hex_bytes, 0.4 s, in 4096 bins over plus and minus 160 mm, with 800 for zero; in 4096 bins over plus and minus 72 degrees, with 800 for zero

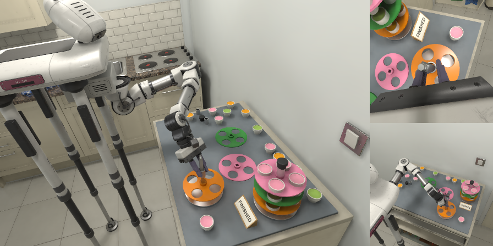R -7 672 613, 38 84 -39, -72 0 -69, 24. Base. Camera 808, -7 58 81, 99 11 0

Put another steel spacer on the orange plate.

73E80092D800800800FFA800800800
